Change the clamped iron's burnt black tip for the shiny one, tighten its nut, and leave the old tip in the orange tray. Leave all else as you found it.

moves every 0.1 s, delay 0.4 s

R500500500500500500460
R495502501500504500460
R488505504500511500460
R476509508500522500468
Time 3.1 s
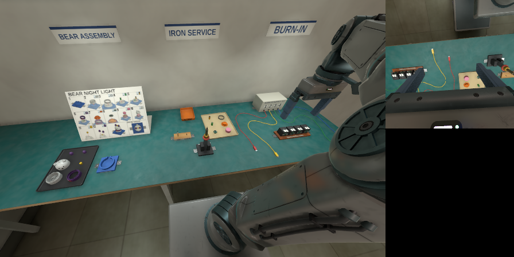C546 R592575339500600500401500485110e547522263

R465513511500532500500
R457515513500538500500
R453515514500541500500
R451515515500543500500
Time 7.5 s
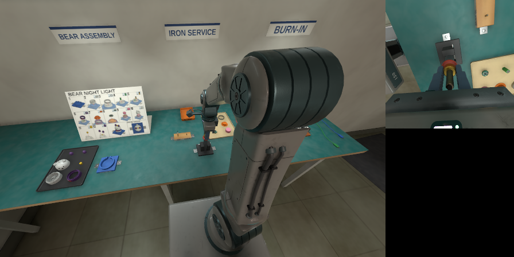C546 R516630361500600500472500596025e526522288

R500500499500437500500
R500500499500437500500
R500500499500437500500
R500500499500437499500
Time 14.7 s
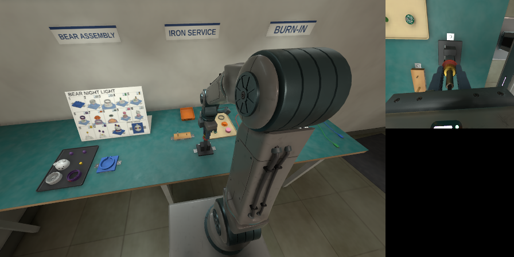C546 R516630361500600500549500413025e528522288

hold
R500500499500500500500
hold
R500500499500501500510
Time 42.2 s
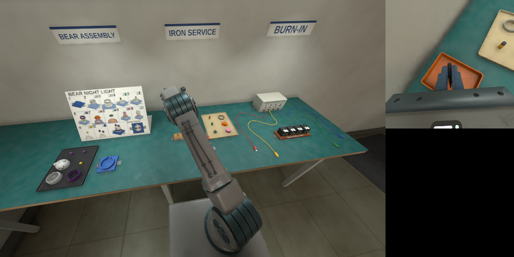C546 R489646444549573547569500428008e487568340

R500524499
R501523499
R501518499
R501511500
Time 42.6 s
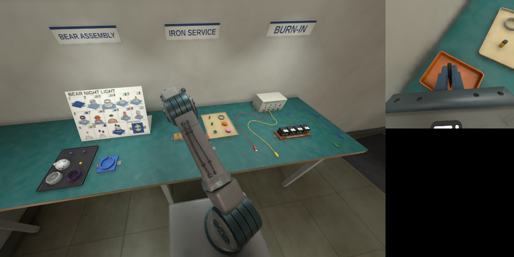C546 R489650444549573547569500428008e487570340

hold
hold
hold
R500500500500500500520
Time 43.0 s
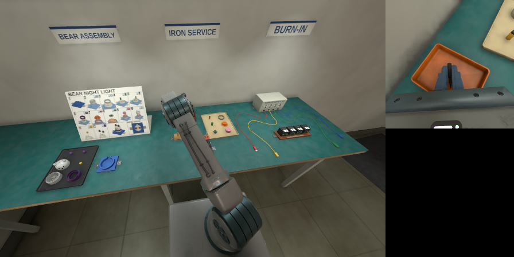C546 R489658443549573547570500428008e485573342

hold
hold
hold
R500497500
R500485500
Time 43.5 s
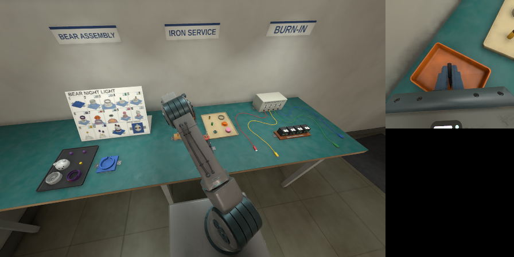C546 R489658443549573547569500428028e485574342

R500471498499500501500
R498459489495502505500
R494456478491503510500
R491461464488503513500
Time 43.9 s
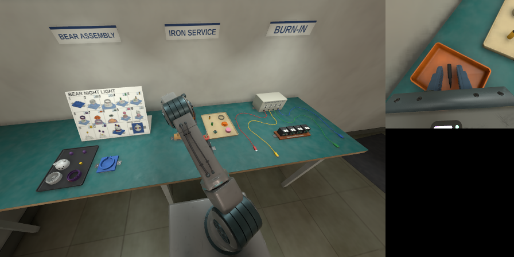C546 R489657443549573547570500428028e486572341

R488471452487503514500
R486481444487504514500
R485488441488504514500
R485494439488504514500e517468473
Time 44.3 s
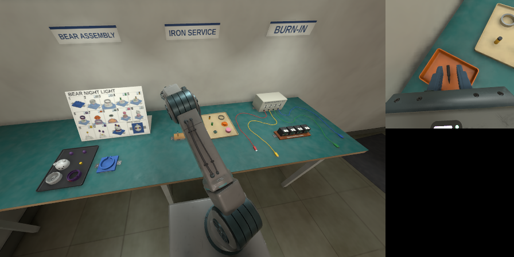C546 R488641437543581540568500426028e493559336

R485499439488503515500e517472474
R484506439488503515500
R485512442488504515500
R488519453489504513500
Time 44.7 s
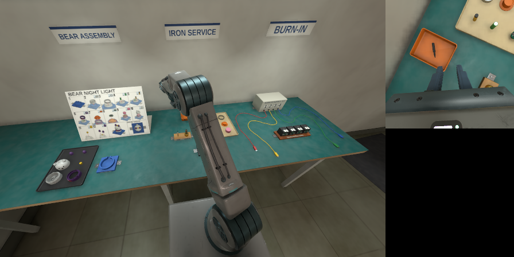C546 R482634415527593523564500423028e501544325

R491525466491503511500
R495529482494501507500
R498528493
R499527499
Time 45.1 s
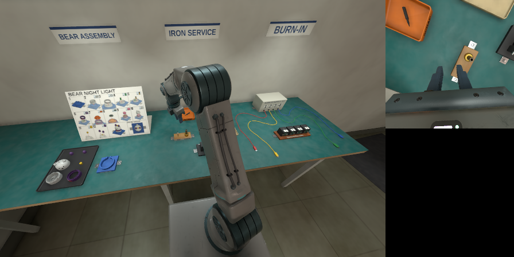C546 R476636391508599507560501420028e508537318

R500524500
R500520500
R500514500
R500507500
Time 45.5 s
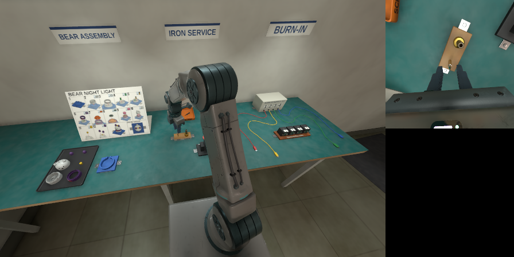C546 R474647384500600500559500419028e509539321

R500502500
hold
hold
R500500500500501500472
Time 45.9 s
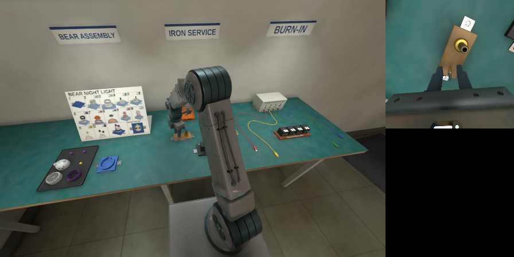C546 R474655384500600500559500419028e507541324

hold
R500500500500500500500
hold
R500493500
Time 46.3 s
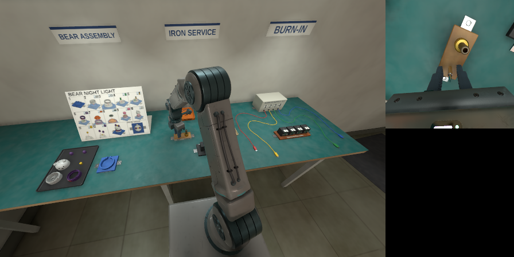C546 R474655384500600500558500419011e507541324

R501481500
R502468500500501500500
R503460499500503500500
R505456497500505500500
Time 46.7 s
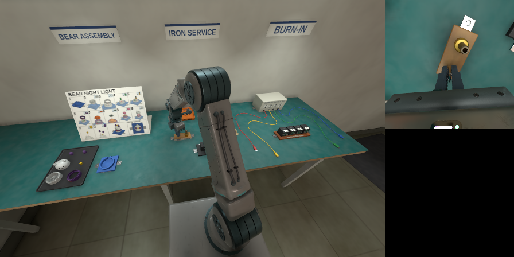C546 R474654384500600500558500419008e508541323

R509452495500506500500
R514451492500506500500
R520452489500506500500
R526456485499506500500
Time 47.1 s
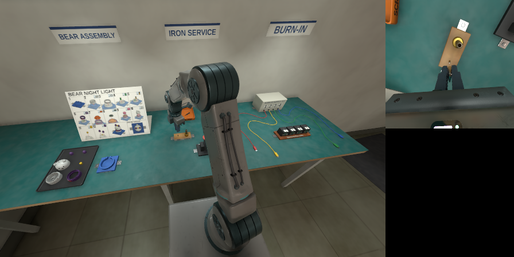C546 R475639384500600500555500417008e511535316

R531461481499506500500
R536468479499506500500
R540474477500506499500
R543482475500506499500
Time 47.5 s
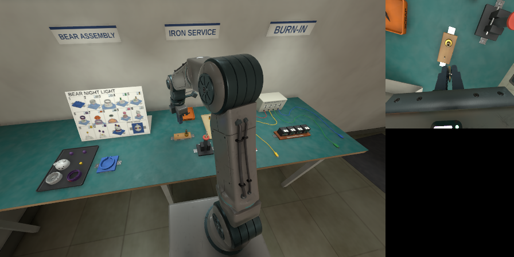C546 R483620380500600500548500412008e517528305

R544490474500506500500
R542499476499505500500
R536507480499505500500
R526512485
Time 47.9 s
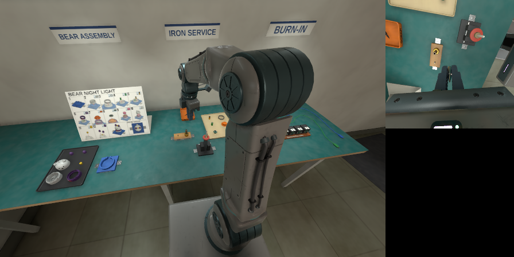C546 R499608370500600500540500408008e525523290

R514512491500502499500
R506509497
R502506500500501500500
hold
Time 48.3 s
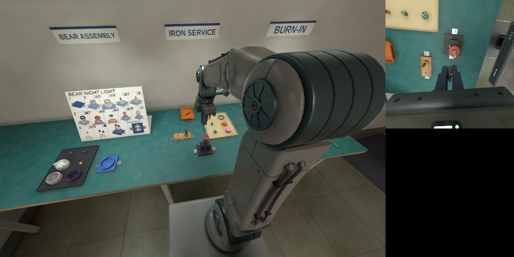C546 R514610362499600500534500406008e529521280

hold
R500500500
hold
hold
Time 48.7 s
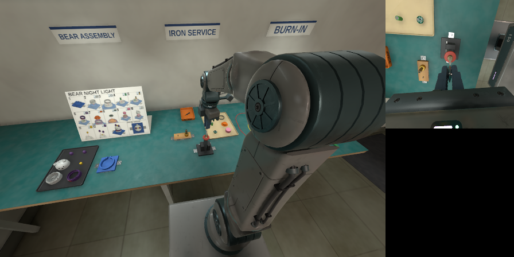C546 R516613361500600500533500405008e529521280

R501503500
R501507500
R501508500
R500507500
R500506500
R500507500
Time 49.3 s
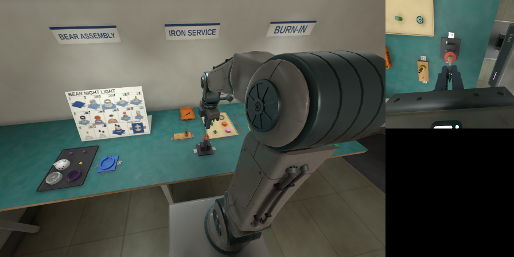C546 R516614361500600500533500405008e529521281

hold
hold
hold
R500506500
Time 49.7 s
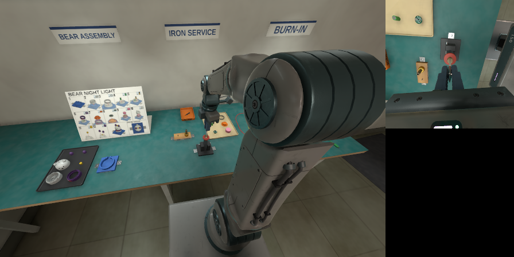C546 R516617361500600500533500405008e529521282

R500512500
R500514500
R500511500
R500506500
hold
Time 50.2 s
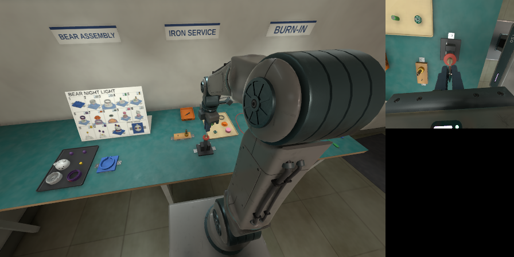C546 R516619361500600500533500405008e528521283

hold
R500500500
R500500500500500500523
hold
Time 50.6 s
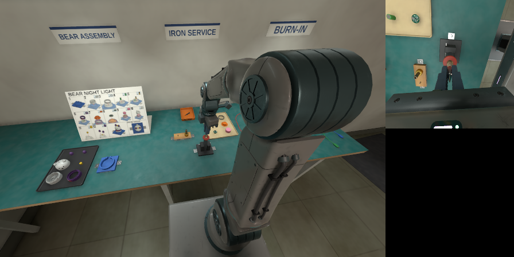C546 R516623361500600500533500405008e528522285

hold
hold
R500499500
R500490500
R500480500
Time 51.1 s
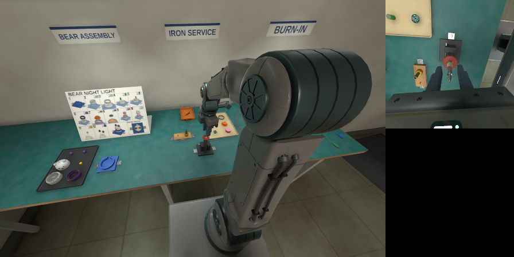C546 R516623361500600500533500405031e528522285

R501470499
R499466501
R493471507500497500500
R484482515500493500500
R474497525500490500500
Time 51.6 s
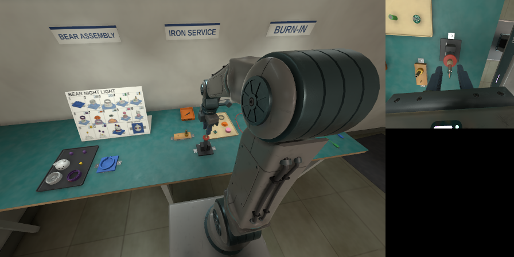C546 R516618361500600500533500405031e529521281

R467508532500488500500
R464519534500486500500
R466527532500486500500
R470534528500486500500
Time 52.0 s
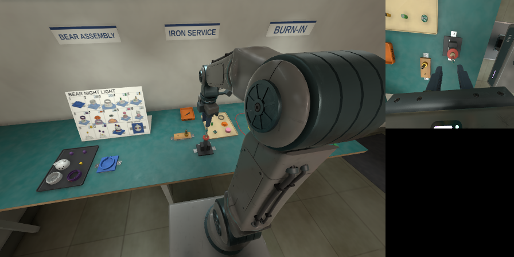C546 R512607365500600500538500408031e528522284

R474540525500486500500e482516537
R479545520500486500500
R484548515501486500500
R491546509501488501500
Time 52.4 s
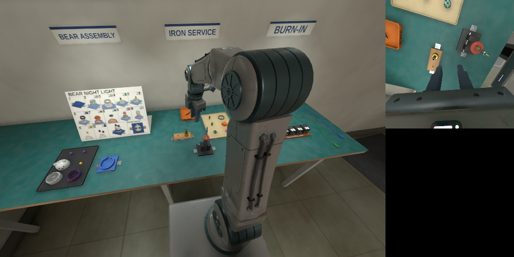C546 R498616378500600500555500417031e522526302

R496542505501490501500
R498535502500494500500
R499530500500497500500
R500523500
